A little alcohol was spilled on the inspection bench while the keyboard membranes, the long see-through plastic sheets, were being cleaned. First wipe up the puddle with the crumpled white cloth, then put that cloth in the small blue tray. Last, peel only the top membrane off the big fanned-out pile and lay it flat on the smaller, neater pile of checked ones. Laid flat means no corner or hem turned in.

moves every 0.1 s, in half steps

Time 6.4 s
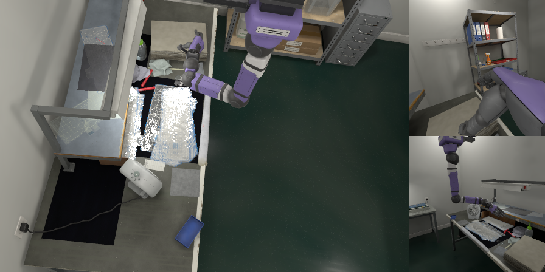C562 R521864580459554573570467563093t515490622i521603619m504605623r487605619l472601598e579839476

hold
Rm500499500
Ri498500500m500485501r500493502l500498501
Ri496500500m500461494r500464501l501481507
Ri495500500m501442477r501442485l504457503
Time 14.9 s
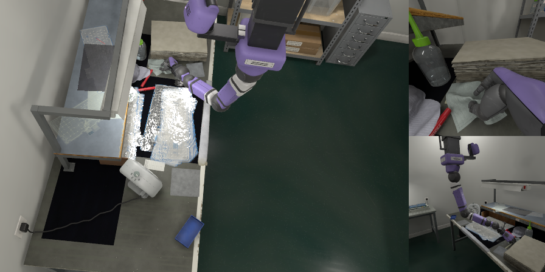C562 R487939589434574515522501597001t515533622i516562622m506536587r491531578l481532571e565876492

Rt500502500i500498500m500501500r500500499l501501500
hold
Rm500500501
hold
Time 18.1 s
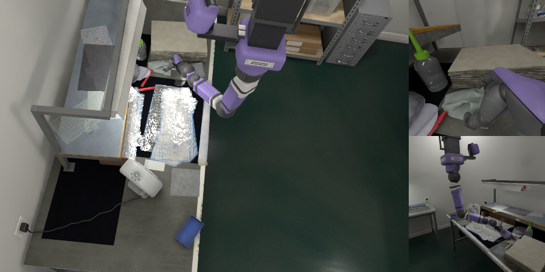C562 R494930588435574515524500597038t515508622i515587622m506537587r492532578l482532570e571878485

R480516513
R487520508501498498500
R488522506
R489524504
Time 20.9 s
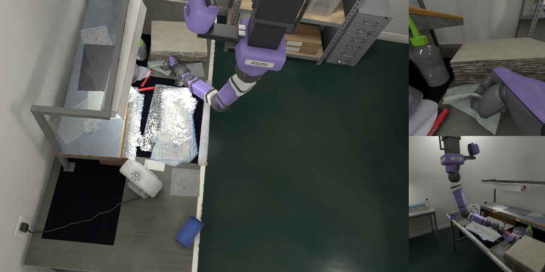C562 R488940590435574515522500597000t516541620i517554620m506535584r492531575l482532567e565876493

Rt498493503i498508502m500501503l500501502
Rt498492503i498509502l500501502
Rt499495502i499504501l500501502
Rt500503500i500498500l500500501
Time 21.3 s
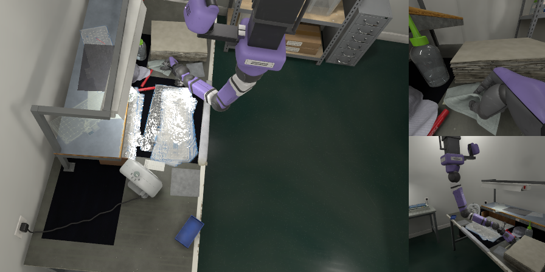C562 R488940590435574515522500597000t515534622i516562622m506536587r492531579l482532570e565876493

Rt500507500i501496499l500500501
Ri501495499
Rt500506499
Rt500506499i500499500
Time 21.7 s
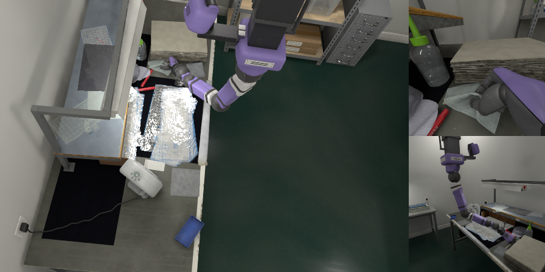C562 R488940590435574515522500597000t516540623i517557621m506537587r492531579l482532570e565876493

Ri500499500
Rt499505499i500498499
Rt499506499i500496499
Ri500497499
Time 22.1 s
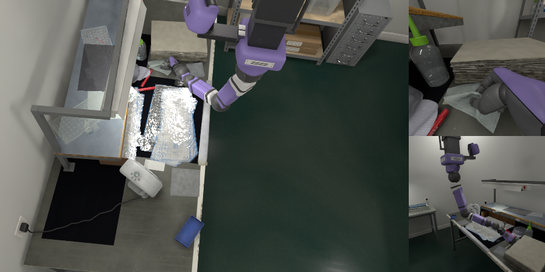C562 R488940590435574515522500597000t516541623i517556621m506537588r492531579l482532570e565876493

Ri500499500
Rt499507499i501497499
Ri501496499
hold
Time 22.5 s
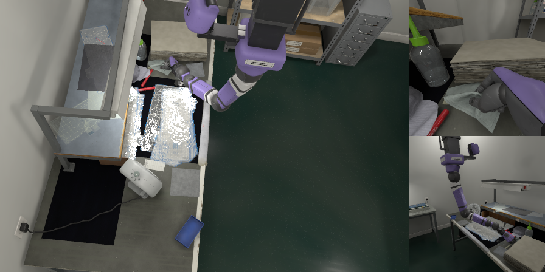C562 R488940590435574515522500597000t516541624i517556621m506538588r492531579l482532570e565876493

Ri500498500
Ri500496499
hold
hold
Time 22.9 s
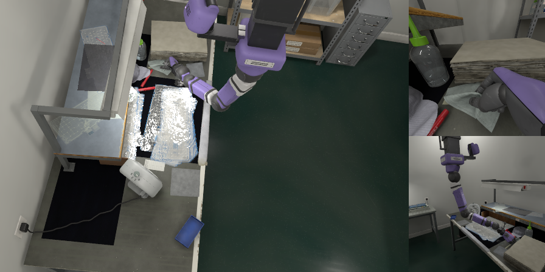C562 R488940590435574515522500597000t516541624i517555621m506538588r492531579l482532570e565876493

Rt499505498i501496499
Rt499509496i500497499r500500499
Rt500517492i502489496m500498496r500499497l501500498
Rt501525488i503481492r500499496l501499496
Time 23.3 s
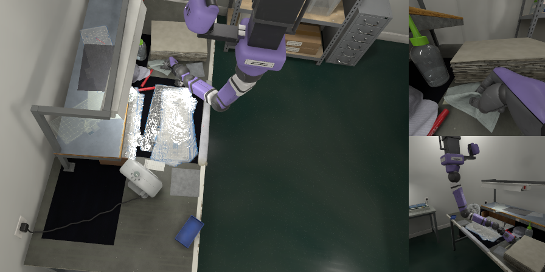C562 R488940590435574515522500597000t516541624i517555621m506537587r492531577l482532569e565876493

Rt502528486i504478491m501498496r500499496l502499496
Rm501498496r500499496l502499496
Rt500523489i501483493m501498496r500499496l502500496
R500498500t500517493i501490496m500498496r500499496l501499496
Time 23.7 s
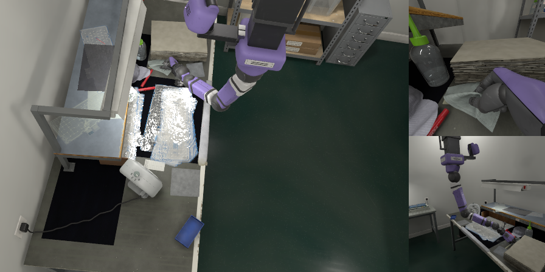C562 R488940590435575515522500597000t517542623i524553621m506536584r492530573l484531564e565876493

R503496500t499516494i499491497m500498496r500499496l501499496
R503494500m500498496r500499496l500499496
R504484498m501498496r500499496
R502472497i500491497m501498496r500499496l500500498
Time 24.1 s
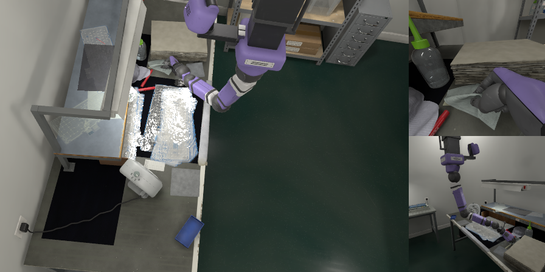C562 R489937590435574515522500597000t513542623i518554621m506537582r492528569l484530559e566877492

R504464495t503515494m501499496r500499496l500501498
R506462495m501499496r500500496
R513468490500502500500m501499496l500501499
R523476482m501499496
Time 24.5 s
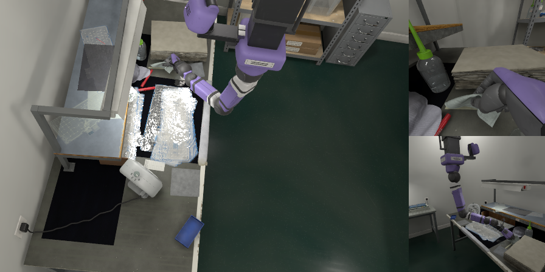C562 R491930588435575516523500597000t513542623i517554621m506537580r492528565l483531557e569878488

R533486472500504500500r500501498
R542496467500506500500m500499496r500501498
R546502462499506502500m500499496r500501498
R546504462500506503500
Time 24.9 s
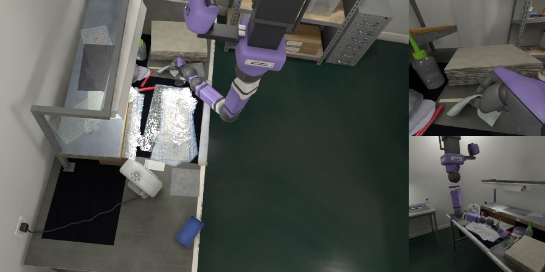C562 R500929581435574518527500596000t513542623i517554621m506537578r492529564l483531556e576879480

R540504467502504501500
R530502473500502500500m501499497
R517500488500502500500
hold
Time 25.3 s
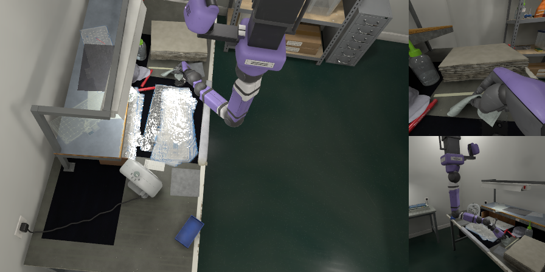C562 R506929576436574520529500596000t513542623i517554621m507537577r492529564l483531556e581879473

R500500500
Rm500498498
hold
hold
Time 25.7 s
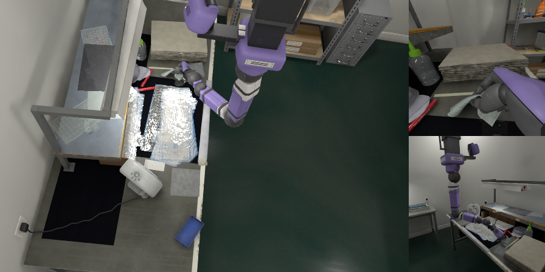C562 R506929576436574520529500596000t513542623i517554621m506537577r492529564l483531556e581879473

Rm500499497
hold
R500510500
R504524498m500498498
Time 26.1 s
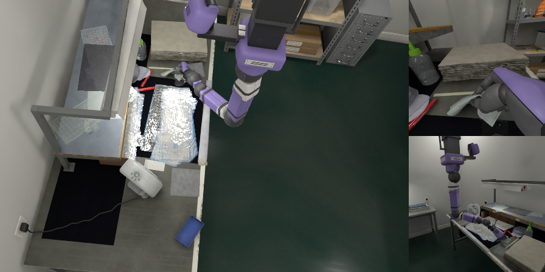C562 R506931576436574520529500596000t513542623i517554621m506536575r492529564l483531556e581879473

R505534496
R506536495
R508534496m501499497
R514528495
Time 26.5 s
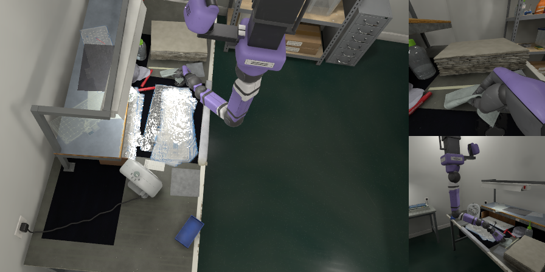C562 R508939575436574520529500596000t513542623i517554621m506536575r492529564l483531556e581879473

R521518496
R529506494
R535504494i501490497m500498498
R536504492t504518493i502488496
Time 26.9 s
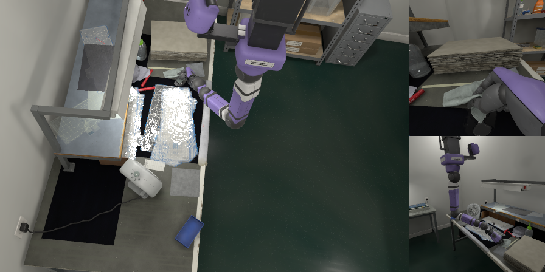C562 R514940575435574520529500596000t513542623i517554620m507536575r492529564l483531556e582879470

R535502494t504520491i502486494
R536502495t505522490i503484494
R536502495t505525488i503481492
R535504494t505526487i504479491
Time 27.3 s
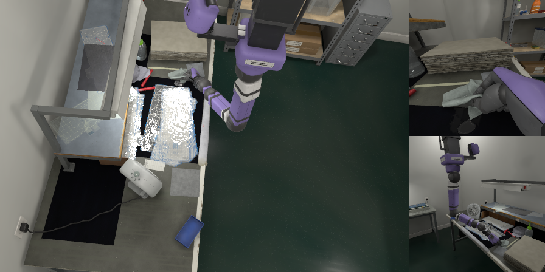C562 R521940574436574520529500596000t513543623i517554620m506535575r492529564l483531556e584878466

R535504494t505527487
R535502494
R532502491m501499497
R525502486
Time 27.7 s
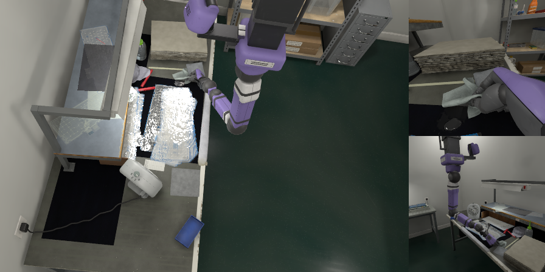C562 R528940572436574520529500596000t513543623i517554621m507535574r492529564l483531556e584878462

R513502480
R499500474
R485500476
R476502482
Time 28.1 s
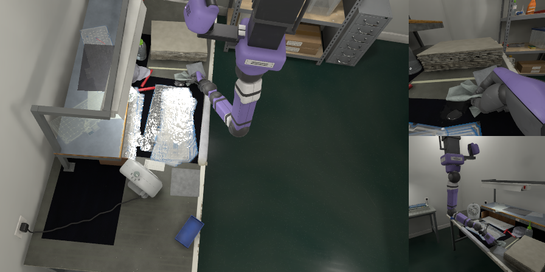C562 R527939568436574520529500596000t513543623i517554621m507535574r492529564l483531556e586877459

R469502494
R464504501
R463504502
R463504502
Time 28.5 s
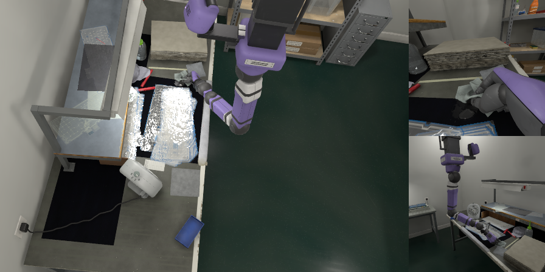C562 R520939568436574520529500596000t513543623i517554620m507535574r492529564l483531556e587877462

R463504502
R462502504
R462502504
R463504502
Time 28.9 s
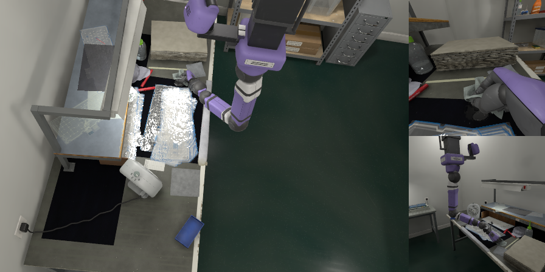C562 R513939569436574520529500596000t513543623i517554620m507535574r492529564l483531556e586878467

R468504499
R473504492
R485502484
R496502475
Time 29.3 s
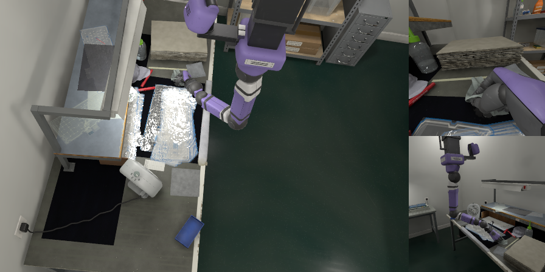C562 R508939567436574520529500596000t513543623i517554620m507535574r492529564l483531556e585878469

R511504476
R524502485
R532502491
R536504495
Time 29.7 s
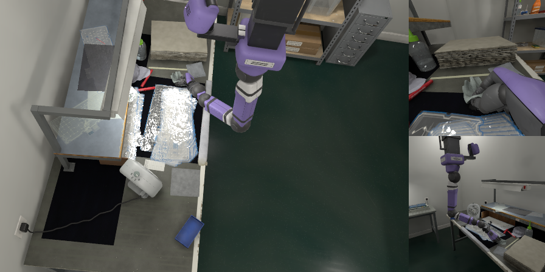C562 R513939564435574520529500596000t513543623i517554620m507535574r492529564l483531556e589878465

R535502496
R535502496
R536502495
R536502495
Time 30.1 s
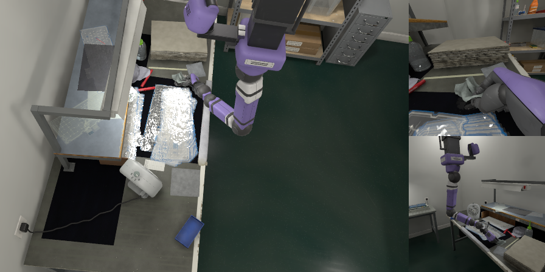C562 R521939563436574520529500596000t513543623i517554620m507535574r492529564l483531556e590877460

R532502494
R523502492
R510502487
R494502481
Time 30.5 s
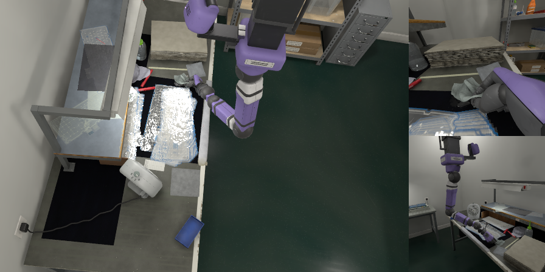C562 R524939561436574520529500596000t513543623i517554620m507535574r492529564l483531556e591876456

R479502482
R471502488
R475502496
hold
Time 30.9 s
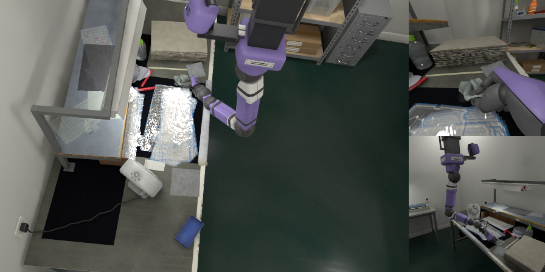C562 R520939559436574520529500596000t513543623i517554620m507535574r492529564l483531556e593876459

hold
hold
R483502500
R470502500
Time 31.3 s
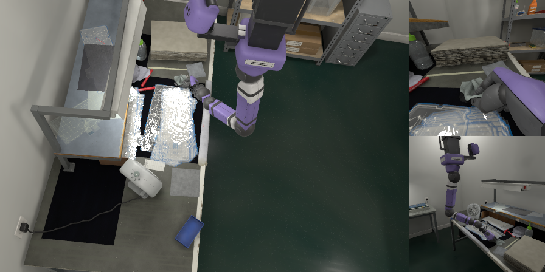C562 R518939559436574520529500596000t513543623i517554620m507535574r492529564l483531556e593876460

R462502501
R463502502
R469502504
R478502509
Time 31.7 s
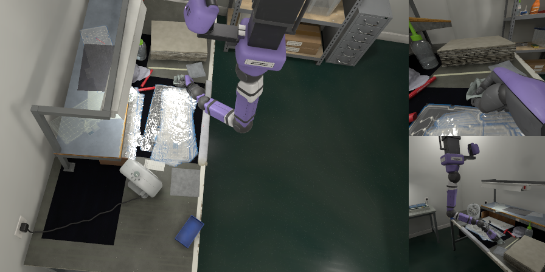C562 R511939560436574520529500596000t513543623i517554620m507535574r492529564l483531556e591877465

R496502512
R514502511
R528502506
R534502501
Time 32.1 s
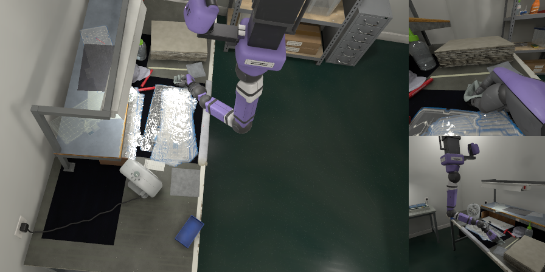C562 R514939562435574520529500596000t513543623i517554620m507535574r492529564l483531556e590877464

R535502496
R535502496
R532498494
R525490494
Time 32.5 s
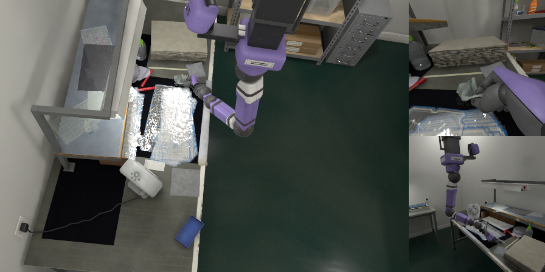C562 R521939561436574519529500596000t512543623i517554620m507535574r492529564l483531556e592876459

R512472494
R500456493t504520491i502485494
R493448490t504515494i501491497r499500498
R490450487
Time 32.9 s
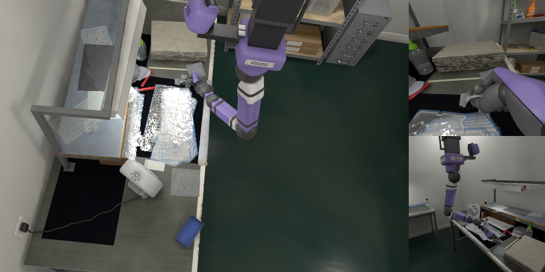C562 R521930559436574520529500596000t512543623i517554620m507535574r492529564l483531556e594875456

R484454478500496500500
R477458468500492500500
R464462451500486500500
R452464437500482500500
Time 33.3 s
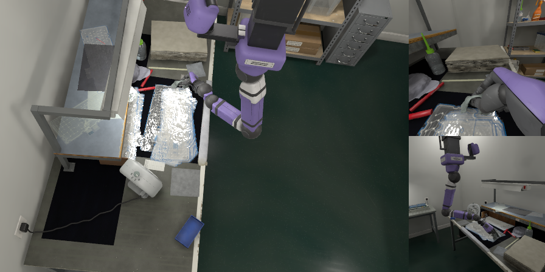C562 R515921550435574515522500598000t512543623i517554620m507535574r492529564l483531556e601874456

R447464428500478500500t504516493i502490496r500500499
R447464428500478500500t504519492i502487495
R448466429500480500500t505521491i503485494
R452468434500480500500t505523490i503483493
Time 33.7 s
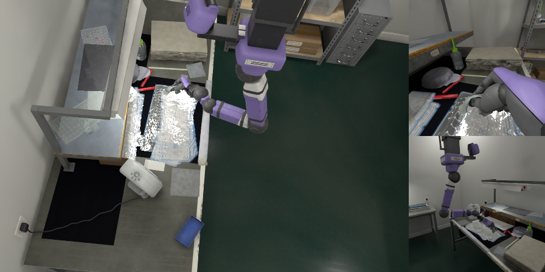C562 R504913534433574505507500600000t513543623i520554621m507535574r492529564l483531556e609873463

R461476448500484500500t505520491i502485494
R474484465500490500500t502514494i498491496
R486490482
R495496494i500490497
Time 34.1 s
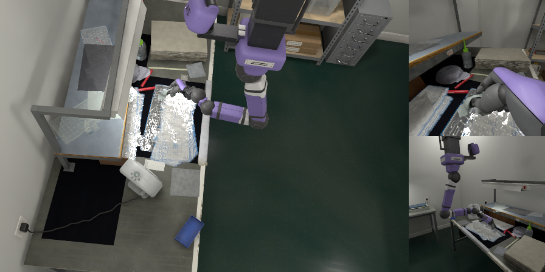C562 R499910527433574501500500600000t512543623i517555620m507535574r492529564l483531556e610873469

hold
Rm500498498
hold
hold
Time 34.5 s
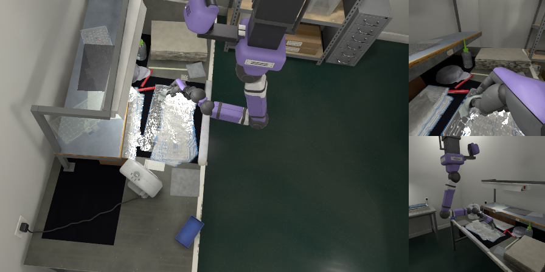C562 R499910527433574501500500600000t511543623i517554620m506535573r492529564l483531556e610873469

Rm501499498
hold
hold
hold
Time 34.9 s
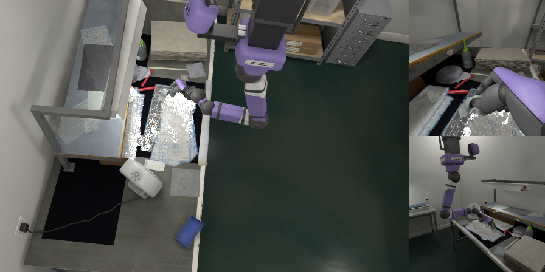C562 R499910527433574501501500600000t511543623i517554620m507535573r492529564l483531556e610873469

hold
hold
hold
R496500485499494502500
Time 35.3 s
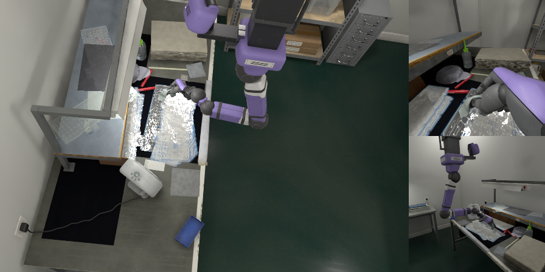C562 R499910526433574500500500600000t511543623i517554620m507535573r492529564l483531556e610873469

R491500466497490500500
R486498442496484499500
R478496423494478501500
R478498403493472502500
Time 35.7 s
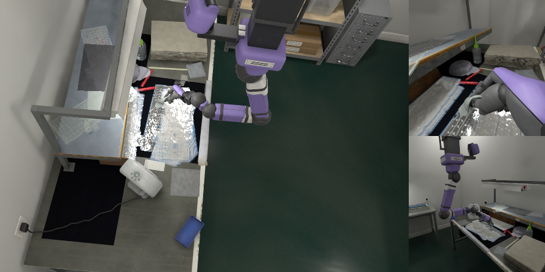C562 R496910512433574489487503599000t511543623i517554620m507535573r492529564l483531556e613872474

R478496389493468502500t505516494i502490496
R483496382492468501500t505518493i502488496
R487498380491466498500t506521491i503485494
R497498380491464498500t506523490i503483493
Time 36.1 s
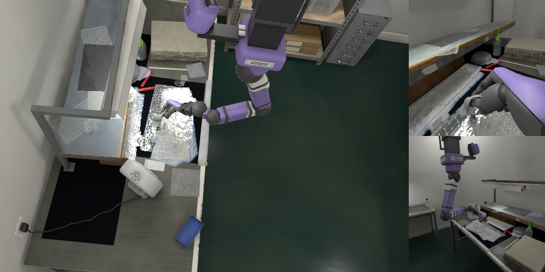C562 R493909486438572468463509592000t513543623i521553621m507535573r492529564l483531556e615871487

R508498379491464498500t506525489i502481492
R522498381491464498500t504526487i500479490
R526498382491464498500t507526487
R532498384492462497500
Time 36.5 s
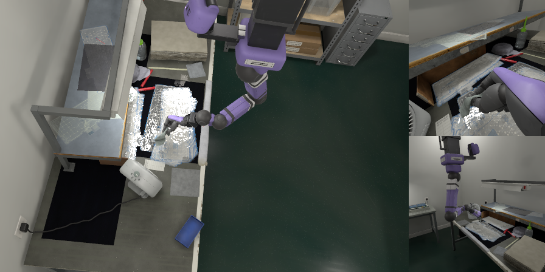C562 R498909459450570449440514579000t512544623i518554620m507535573r492529564l483531556e610870502

R536498385492462497500
R539498384492466497500
R539498384490468497500
R536496382488472496500
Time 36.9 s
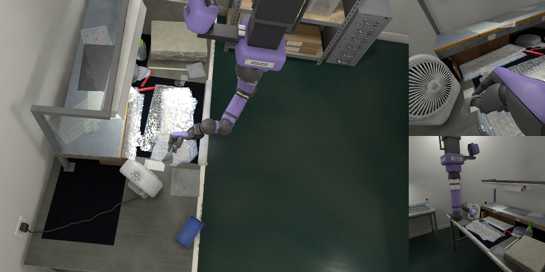C562 R507908434466568435423520561000t512544622i518553620m507535573r492529564l483531556e597870511

R538498383489476494500
R533498380486480495500t506523489i502482492
R530498380486486492500t506521491i502485494
R529502382489492492500t506523489i502482492
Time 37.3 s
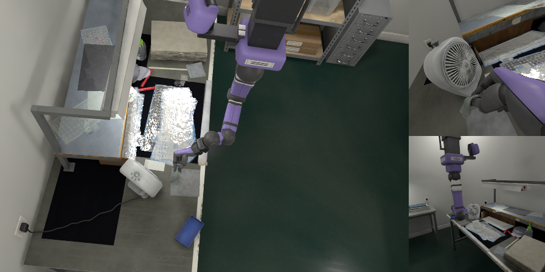C562 R515908408478562425418529549000t513544623i521553621m507535573r492529564l483531556e585875503

R530504377490494493500t506525488i501480491
R530510380493496492500t504518492i498487495
R530514383497498490500t504514495i499491497
R532518381500500490500t505515494i501490496
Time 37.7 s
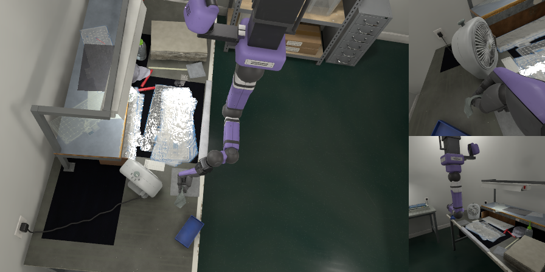C562 R522910382483560422419536545000t510543623i517554620m507535573r492529564l483531556e579879481

R534524381504502491500t506518493i502488496
R536530385511504496500t507520491i503485494
R536530389514504498500t507522490i503483493
R532528401516502499500t506524489i502481492
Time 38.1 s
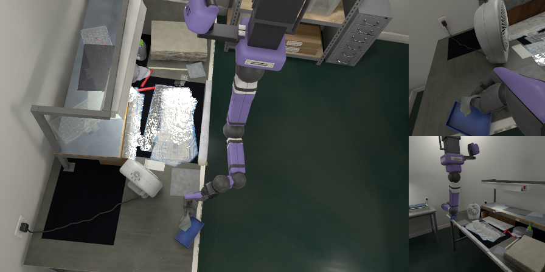C562 R530917357483566427421535550000t512543623i519553620m507535573r492529564l483531556e579876453

R526526419516502502500t505526487i500480491
R520520443t507526487
R515514464504500501500
R505508486503500500500t507523489i503483492
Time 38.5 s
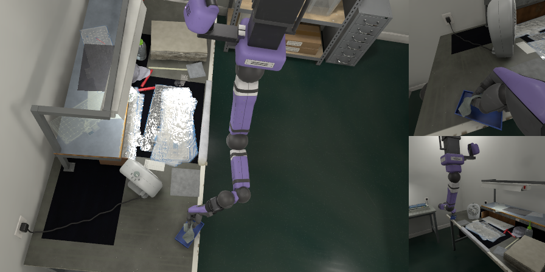C562 R534921346481571432421530553000t511544623i518553620m507535573r492529564l483531556e582870437

R502502494t505517494i501489496
Rt505514495i501491497
hold
hold
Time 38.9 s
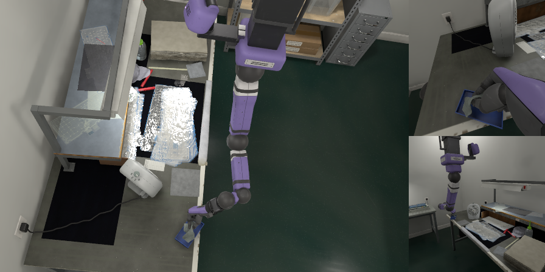C562 R534921345481571432421531553000t510543623i517553620m506535573r492529564l483531556e582870436

hold
hold
hold
hold
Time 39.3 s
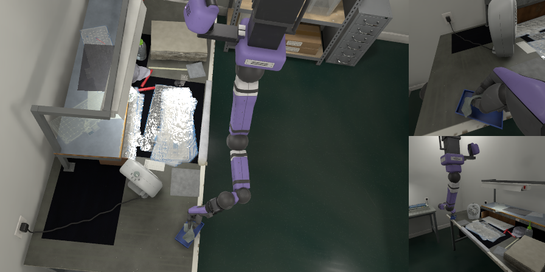C562 R534921345481571432421531553000t510543623i517553620m506535573r492529564l483531556e582870436

hold
R506502499495508494500
R510506497490518487500
R514506495488522486500
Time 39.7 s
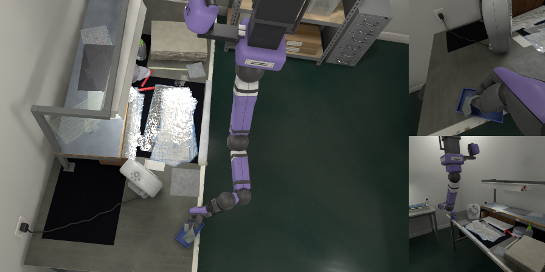C562 R535922345480569430428538558000t510543623i517553620m506535573r492529564l483531556e582869435

R514508495488520486500
R507516498493514490500
R499524502496508495500
R491524506
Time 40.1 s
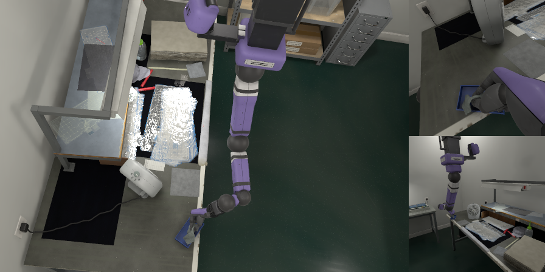C562 R536925345477566429436545562000t511543623i517553620m507535573r492529564l483531556e582869434

R486524512
R487524510
R494526505
R499528502
